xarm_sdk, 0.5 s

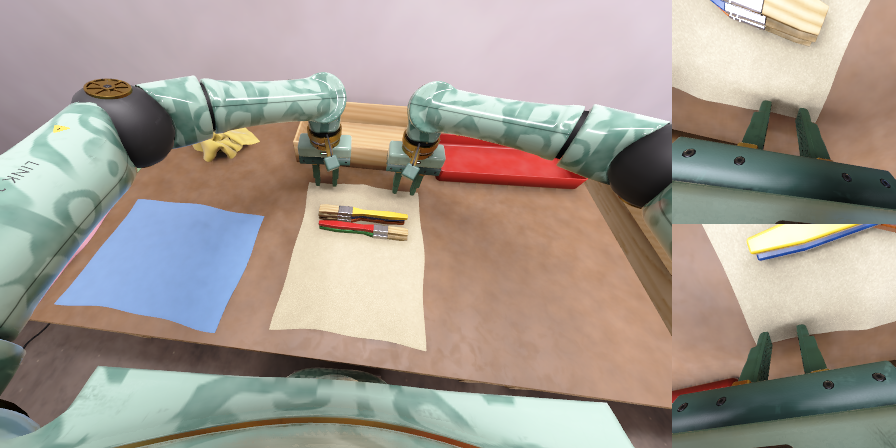R 571 -139 27, -1 -1 -100, 8 100 -1, 31. L 586 53 27, -1 1 -100, -1 100 1, 31. Base. Camera 169 4 480, 54 3 -84, 6 -100 0
right.set_servo_cartesian([571.4, -138.8, 26.7, -179.4, -0.6, 175.1])
right.set_gripper_position(242)
left.set_servo_cartesian([586.3, 53.5, 27.4, 179.6, -0.7, -179.4])
left.set_gripper_position(241)
base.move(0.0, 0.0, 0.0)

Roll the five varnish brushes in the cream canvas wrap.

right.set_servo_cartesian([572.1, -138.8, 19.5, -179.4, -0.1, 175.6])
left.set_servo_cartesian([586.8, 55.3, 20.8, 179.6, -0.7, -179.4])
base.move(0.2, -0.2, 0.0)
